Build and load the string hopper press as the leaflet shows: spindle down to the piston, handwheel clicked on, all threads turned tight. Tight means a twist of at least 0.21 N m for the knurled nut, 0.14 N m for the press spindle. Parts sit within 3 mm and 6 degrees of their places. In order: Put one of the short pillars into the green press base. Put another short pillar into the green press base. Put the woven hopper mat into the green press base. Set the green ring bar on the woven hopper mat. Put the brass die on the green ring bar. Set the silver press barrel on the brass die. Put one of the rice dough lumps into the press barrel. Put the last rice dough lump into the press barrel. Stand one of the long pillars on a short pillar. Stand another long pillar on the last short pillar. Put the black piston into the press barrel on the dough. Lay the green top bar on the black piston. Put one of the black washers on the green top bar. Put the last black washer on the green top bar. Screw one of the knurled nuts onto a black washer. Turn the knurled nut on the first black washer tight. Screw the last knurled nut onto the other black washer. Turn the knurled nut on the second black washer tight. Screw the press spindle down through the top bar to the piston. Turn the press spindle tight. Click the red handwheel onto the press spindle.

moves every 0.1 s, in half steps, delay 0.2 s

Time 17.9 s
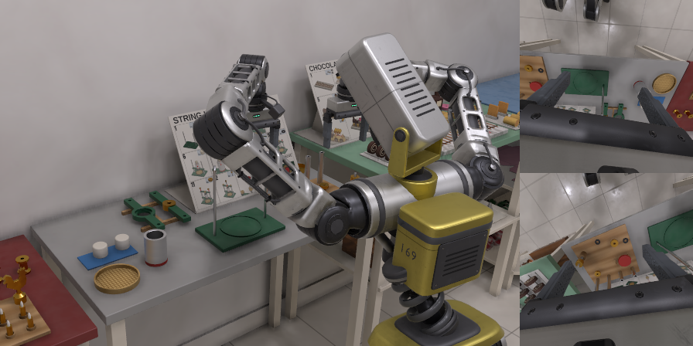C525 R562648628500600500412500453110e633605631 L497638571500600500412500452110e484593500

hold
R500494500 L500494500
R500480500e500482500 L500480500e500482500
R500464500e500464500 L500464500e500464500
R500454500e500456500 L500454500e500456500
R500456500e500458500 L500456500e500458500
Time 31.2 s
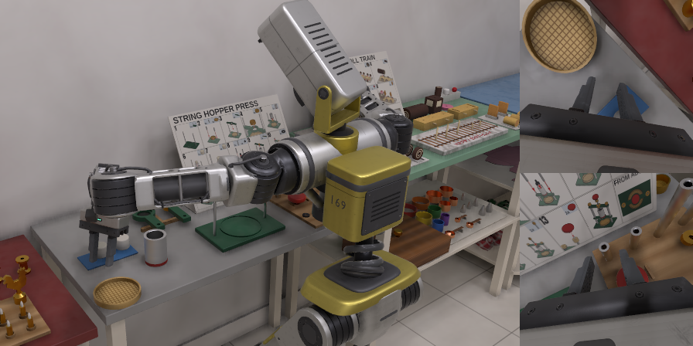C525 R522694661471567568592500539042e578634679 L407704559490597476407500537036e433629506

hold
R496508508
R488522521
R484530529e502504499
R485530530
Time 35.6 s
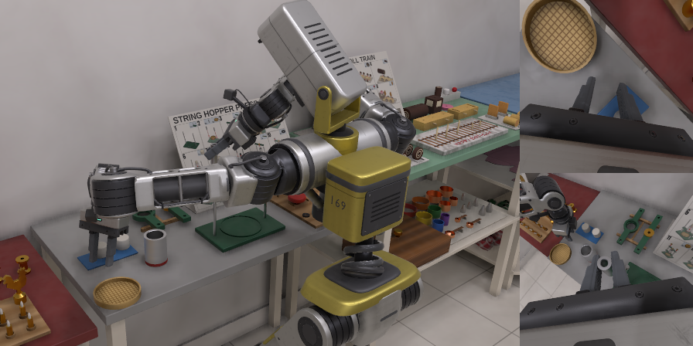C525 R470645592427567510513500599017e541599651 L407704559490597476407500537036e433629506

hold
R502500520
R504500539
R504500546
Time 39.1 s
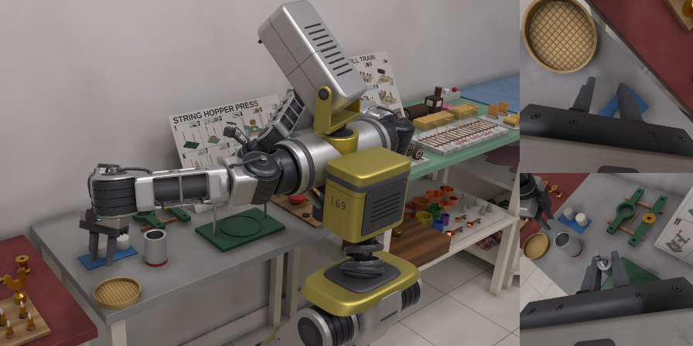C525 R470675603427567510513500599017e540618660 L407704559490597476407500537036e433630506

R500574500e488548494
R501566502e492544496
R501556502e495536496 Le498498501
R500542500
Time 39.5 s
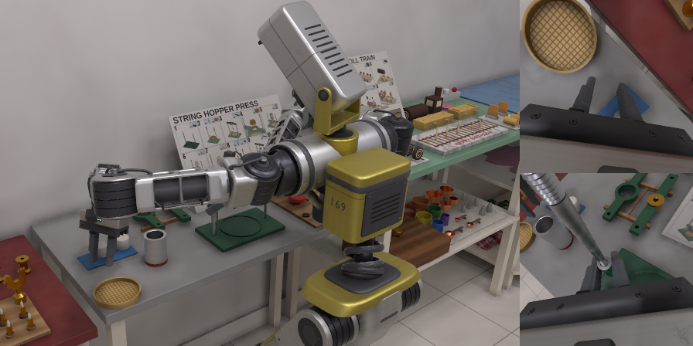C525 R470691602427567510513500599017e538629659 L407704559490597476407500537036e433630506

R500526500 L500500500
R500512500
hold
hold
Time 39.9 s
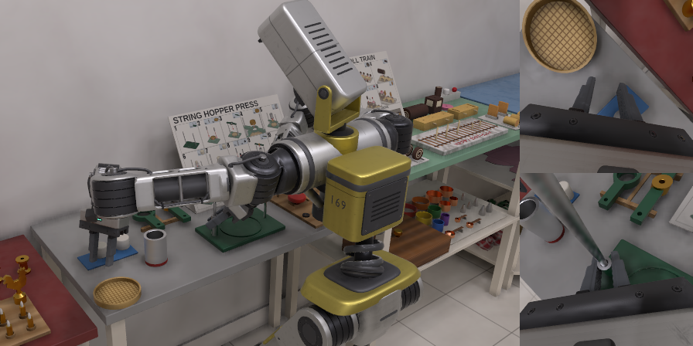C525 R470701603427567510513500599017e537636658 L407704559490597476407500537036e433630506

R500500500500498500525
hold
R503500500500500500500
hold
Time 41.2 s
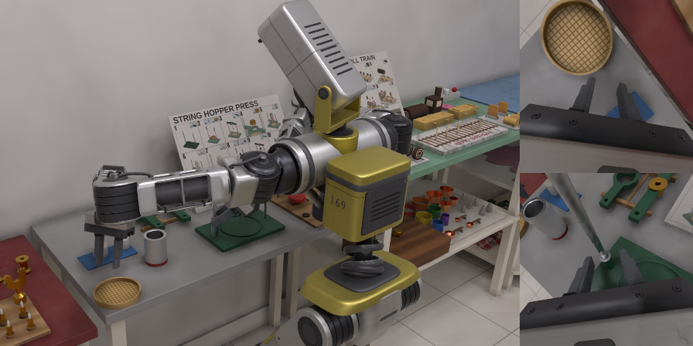C525 R475695602426567509513500599042e538633660 L413704555493597475404500526036e435631503

R528404532500532500500e512442503 L576500451502458499500
R525400539500536500500e513442498 L561500461500464497500
R526402540500536500500 L543500471499474498500
R530410545500536500500 L524500485
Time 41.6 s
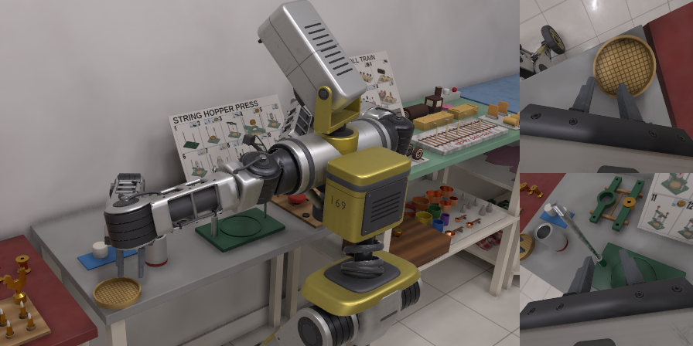C525 R483675607429567522531500595042e541622662 L430704544501597475400500495036e443636490

R534422552500536500500 L508500494499496498500
R540436560502536499500e536456509 L500500500
R545448566502536499500e549440507
R551460572500538500500e563434509
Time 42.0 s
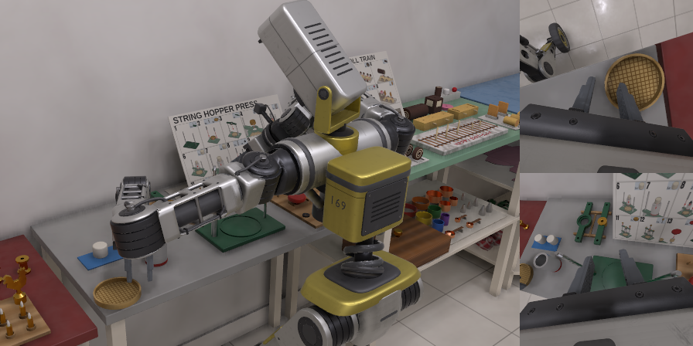C525 R490657617437567540554500584042e547612663 L434704541504597474401500486036e447638486

R557474580500538500500e573448512
R563488585500536500500e576472520 Le500494500
R564498587500536500500e579476517
R562512583500536500500e570488516
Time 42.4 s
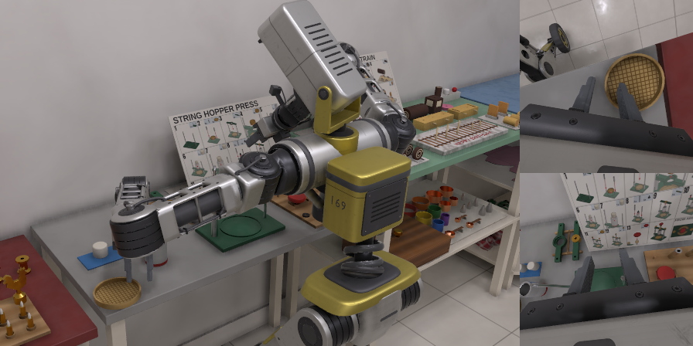C525 R501650634450567556575500566042e560600665 L434704541504597474401500486036e446638486

R559524579500536500500e556508519
R554538569502536499500e537506513
R549550561502536499500e520504508
R542564551500534500500e504520509
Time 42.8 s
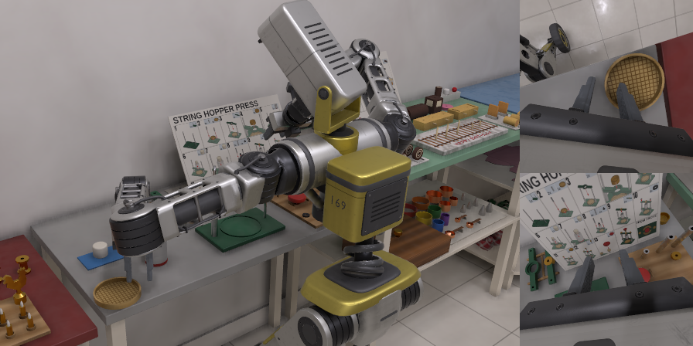C525 R516655653469567568591500541042e577598670 L434704541504597474401500486036e446637486

R538576546500534500500e489536515
R533588540500536500500
R529596531500536500500
R527600527499534498500
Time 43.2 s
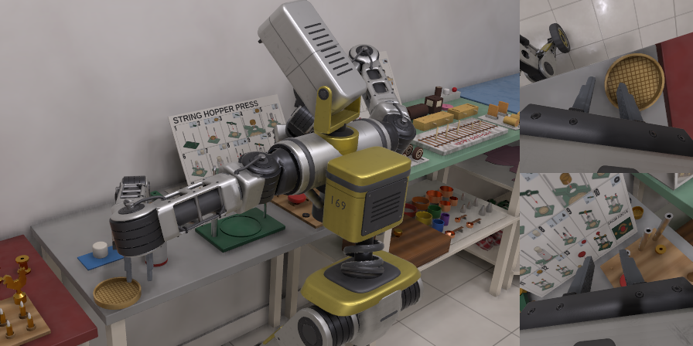C525 R525671664488567573599501516042e575605673 L434704541504597474401500486036e446637486

R526594526500532500500
R521578522500526500500e480550507
R516556516500520500500
R507528507500510500500
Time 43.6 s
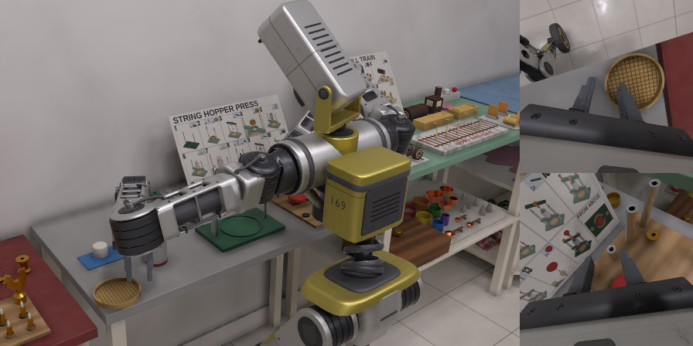C525 R530689669504567574600500494042e570617675 L434704541504597474401500486036e446637486

R501510502
hold
hold
R500512514
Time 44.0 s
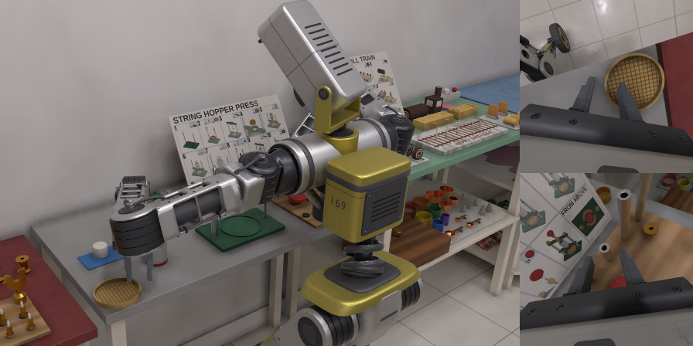C525 R531694670509567574599500488042e568622676 L434704541504597474401500486036e446637486

R500524527
R502530533
R505530531
R504524527
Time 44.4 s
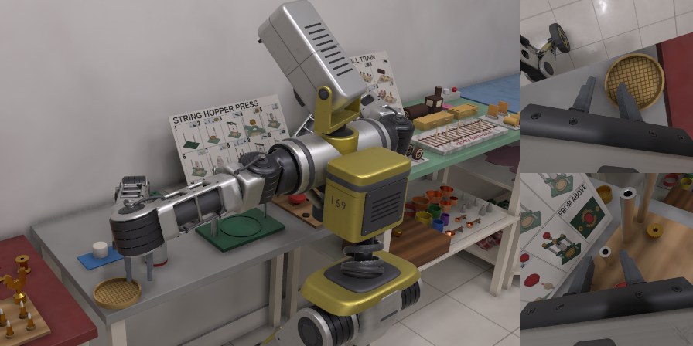C525 R531698674509567574599500488042e570623676 L434704541504597474401500486036e446637486

R501516519
R501508509
hold
hold
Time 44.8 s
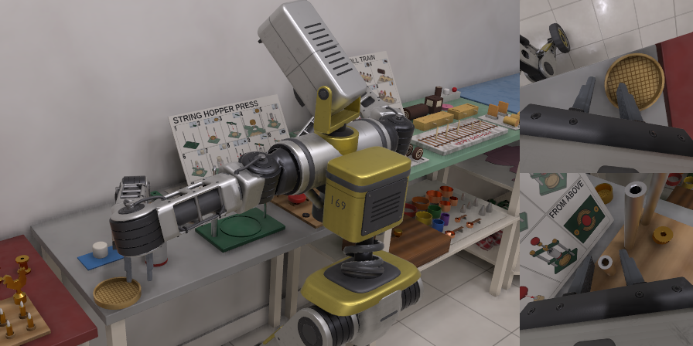C525 R532702679509567574599500488042e572625677 L434704541504597474401500486036e446637486

hold
R500500500500500500460
R500500500500500500460
R500500500500500500460
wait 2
R500500500500500500483
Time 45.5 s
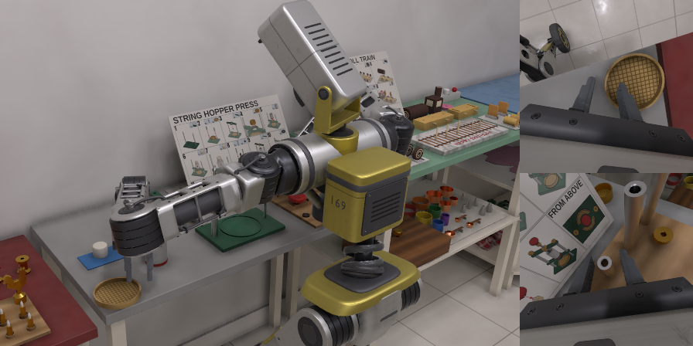C525 R532703679509567574599500488027e572625677 L434704541504597474401500486036e446637486

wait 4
R500474500
R497448500e510460497
R490438497500490500500
R481440491500476500500
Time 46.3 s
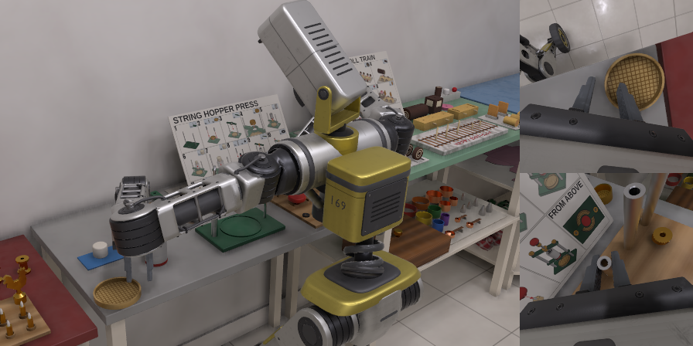C525 R532699679509567574599500488017e574621677 L434704541504597474401500486036e446637486

R464442484500454500500
R445444475500432500500
R437446471500422500500e555454490
R440446467500420500500e568458488
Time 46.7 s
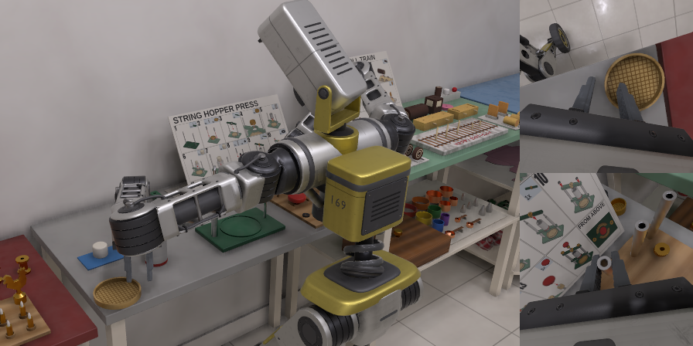C525 R526686676490567573599500513017e581612676 L434704541504597474401500486036e446637486

R446444462500418500500e590486492
R453444458500418500500e604502494
R465444454500418503500e607516488
R474446450498420501500e598512482
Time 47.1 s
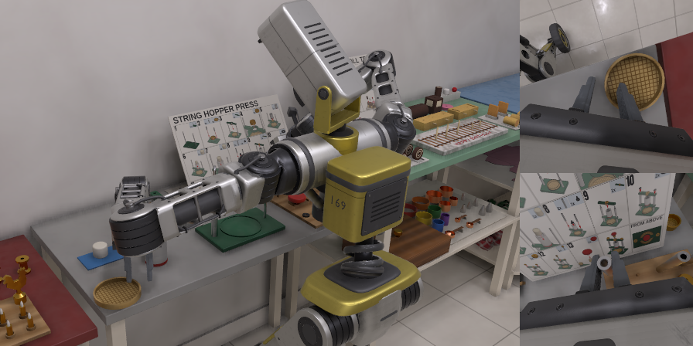C525 R515676670455567558579499562017e593607675 L434704541504597474401501486036e446637486

R487450450500426500500e579502476
R493454453498434501500e560492474
R500456456498438501500
R506458457498442501500e537506486
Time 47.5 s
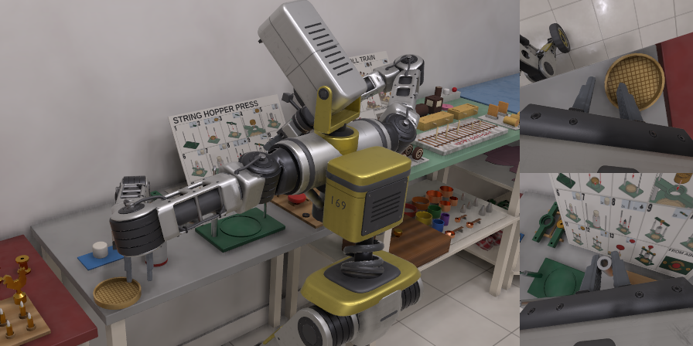C525 R509663658429568519526499597017e615607670 L434704541504597474401500486036e446637486

R510460459501446502500e530530498
R515460455501442502500e515548507
R519458447500434500500e504544512
R520456446500432500500
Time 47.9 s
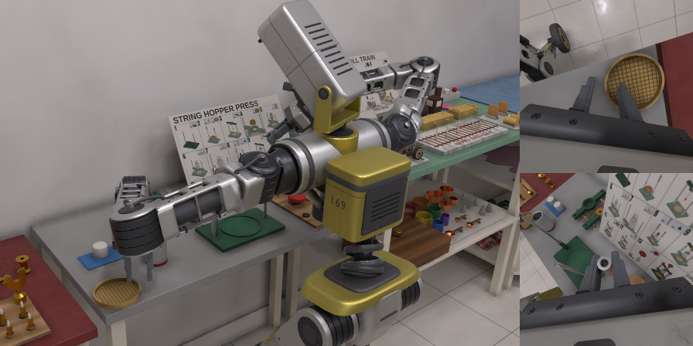C525 R510655650426567492489500599017e621610668 L434704541504597474401500486036e446637486

R518460453500442500500
R513472466500458500500
R507488485
R502498496499494498500
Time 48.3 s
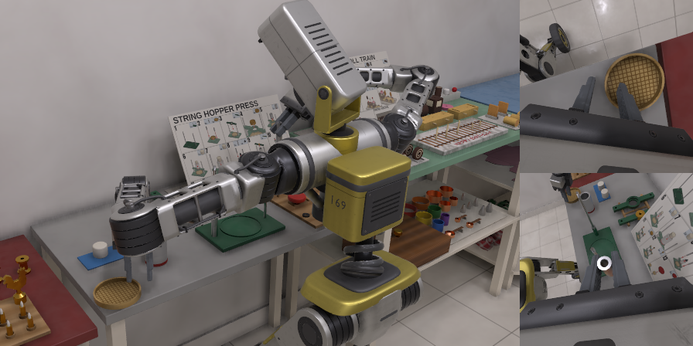C525 R514646639437567460446500584017e620615670 L434704541504597474401500486036e446637486

hold
R500500500500500500500
R494500495
R480500475
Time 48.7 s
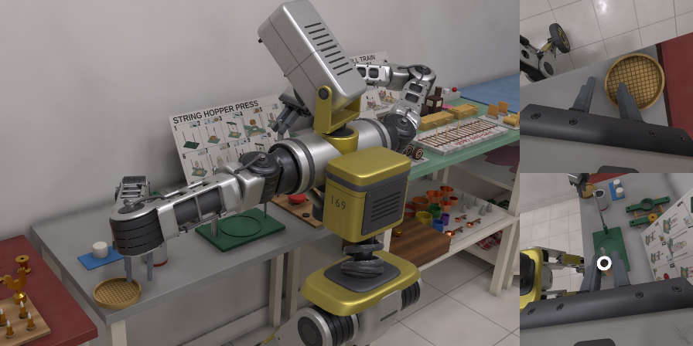C525 R515644637442567454438500579017e618615671 L434704541504597474401500486036e446637486

R467502460
R460500455
R465502458e457472506
R479510474e472482503
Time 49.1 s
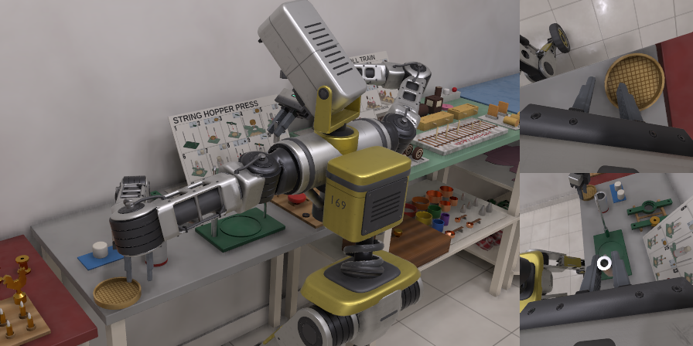C525 R511645633442567454438500579017e614613672 L434704541504597474401500486036e446637486

R492514489
R498510497
hold
hold
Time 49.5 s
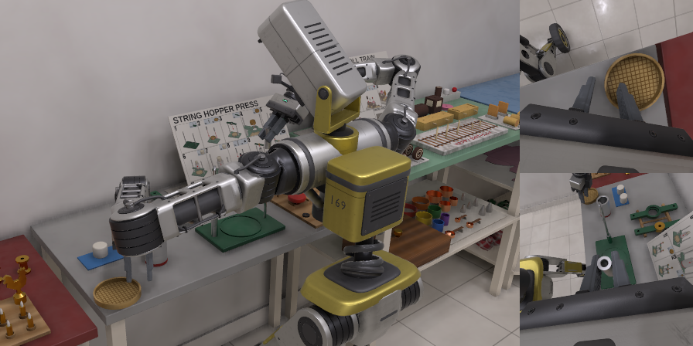C525 R506646626441567454439500579017e607609673 L434704541504597474401500486036e446637486

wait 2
R501504502
R501508502
R501508502
R501508502
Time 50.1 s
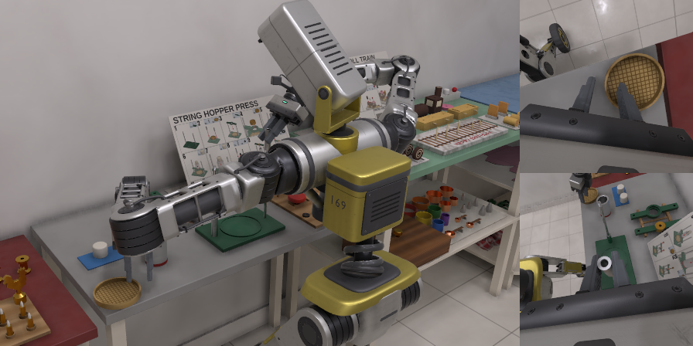C525 R506647626441567454439500579017e607610673 L434704541504597474401500486036e446637486

R502510499
R502510499
R500510500
R500510500
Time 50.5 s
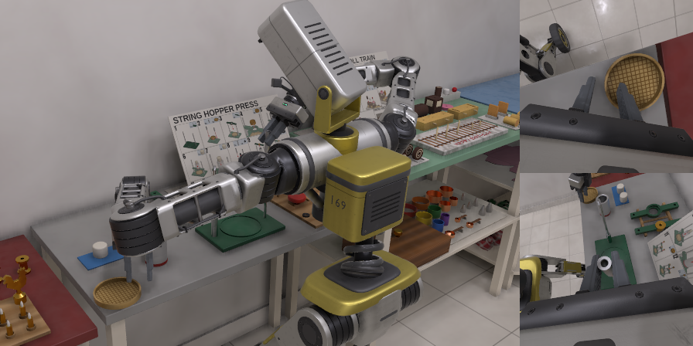C525 R506649626441567454439500579017e607610674 L434704541504597474401500486036e446637486

R501510502
R501508502
R501508502
R501510502
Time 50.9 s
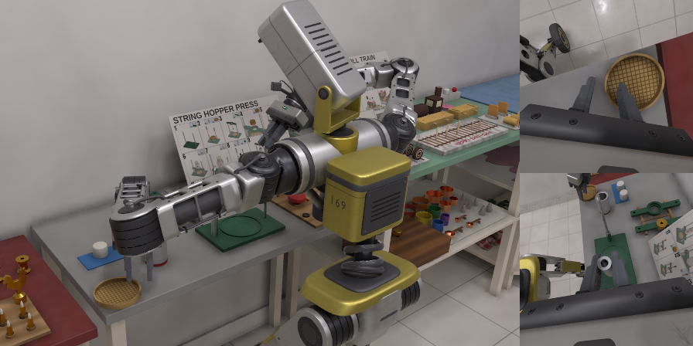C525 R506652626441567454438500579017e607611674 L434704541504597474401500486036e446637486

hold
hold
hold
R501524502
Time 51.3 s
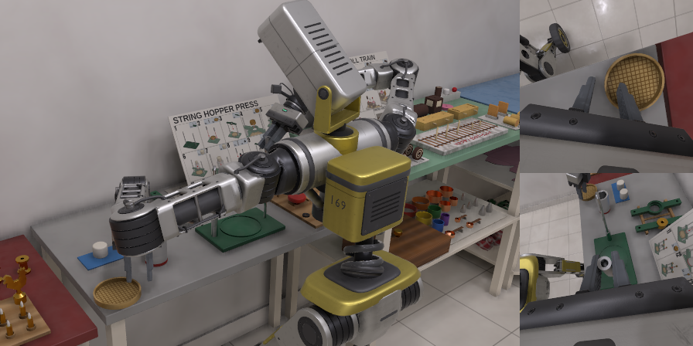C525 R506653626441567454438500579017e607612674 L434704541504597474401500486036e446637486

R501552502
R501568502
R503572500e486514505
R503576500e487516507
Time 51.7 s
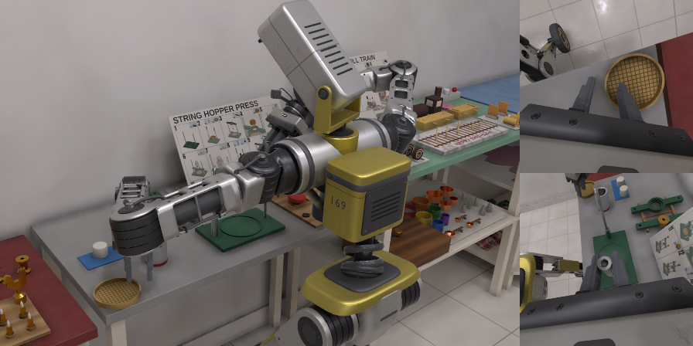C525 R506658626441567454438500579017e606614675 L434704541504597474401500486036e446637486

R501576502
R501578502
R503576500
R503576500
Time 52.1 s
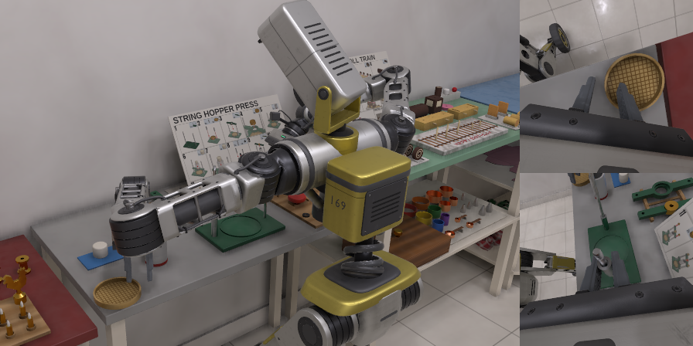C525 R506674626441567454438500579017e603618677 L434704541504597474401500486036e446637486

R501576502
R501568502e477520506
R502556499e478520503
R502540499e487520502
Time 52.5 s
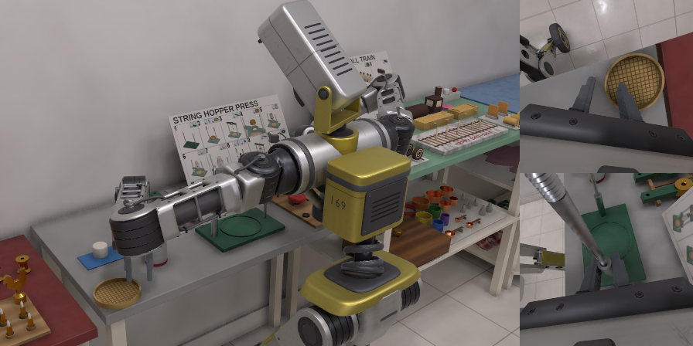C525 R506691626441567454438500579017e599625679 L434704541504597474401500486036e446637486

R501526502e496522501
R501512502
R501504502
hold
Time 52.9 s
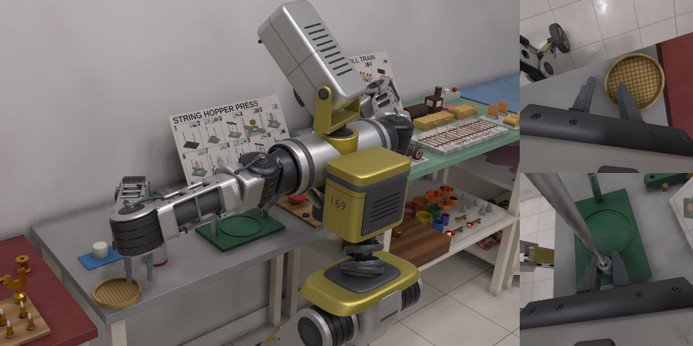C525 R506701626441567454438500579017e595630679 L434704541504597474401500486036e446637486

hold
R502500499500500500525
hold
R500500500
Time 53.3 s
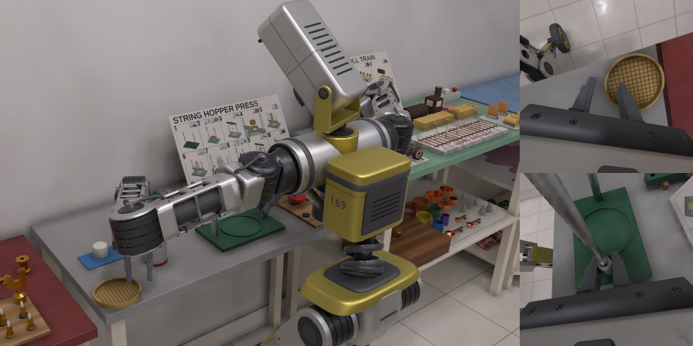C525 R506701626441567454438500579038e596630679 L434704541504597474401500486036e446637486

hold
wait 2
R514478512500500500530 L501516494
R529456526500502500500 L502532489
R535442539500512497500 L502532489
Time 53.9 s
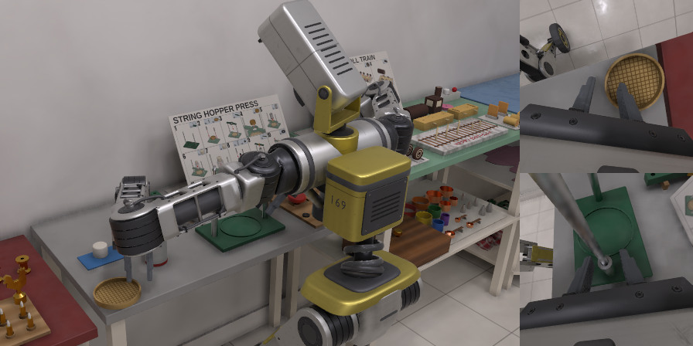C525 R506701627441567454438500579042e598630679 L434705541504597474401500486036e446637486

R534438547501526494500 L500522493
R524440554500542490500 L499512496
R516446560501554487500e553474477
R513446567501564484500e545496480
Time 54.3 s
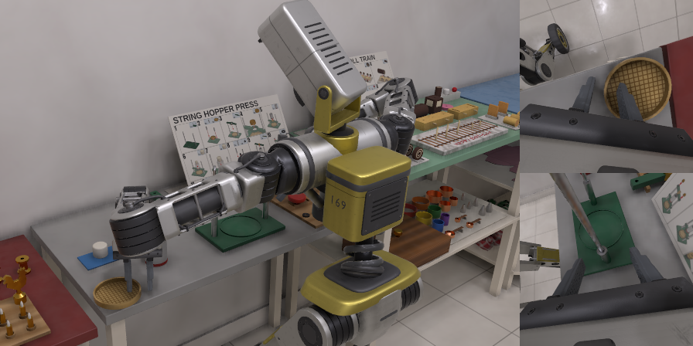C525 R513690634438568461447501585072e611626676 L434710539504597474401501486036e447637486

R515442576500574483500e531496485
R518440583500580483500e515478490
R521446588497582482500e501468494
R525456590494582485500e488466497
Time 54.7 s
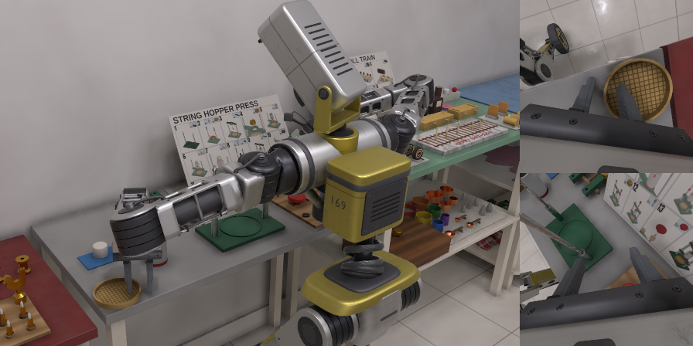C525 R517676651436576496498504600072e621621671 L434711539504597474401500486036e447637486

R526466592492580486500
R530476594488580487500
R531486596485580489500
R533494597483582493500
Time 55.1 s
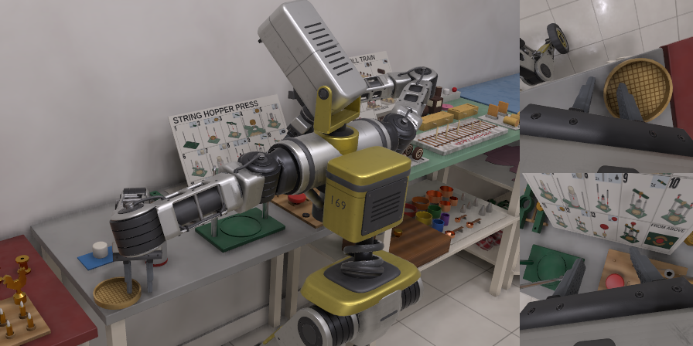C525 R522667668449583524549505587072e620616670 L434711539504597474401500486036e447637486

R533500597481582494500e473484507
R533502597481580494500e469484508
R534502596481580494500e463488510
R534506592481580494500e461492511
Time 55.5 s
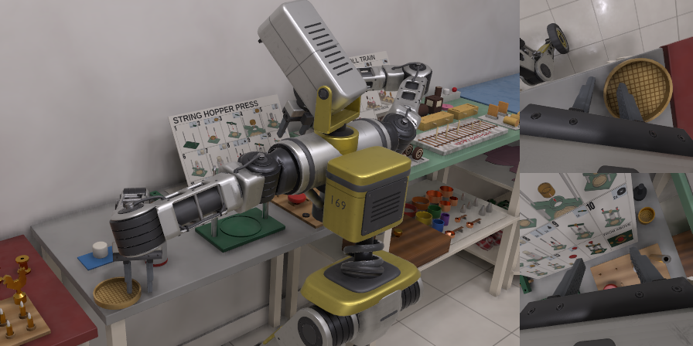C525 R530665692477590537593510534072e614612672 L434711539504597474401500486036e447637486

R532510586482580496500e452494512
R529516578482578498500
R523526567483578500500
R518540553485580503500
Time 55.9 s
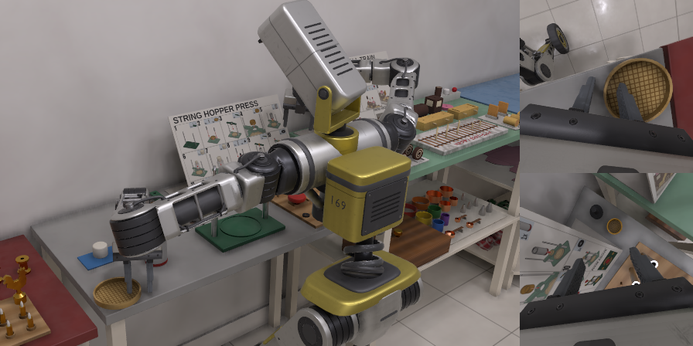C525 R536667709499595531598507481072e607611674 L434711539504597474401500486036e447637486

R513554540487580507500
R510566527490580510500
R504578517489580513500
R500588507492578516500
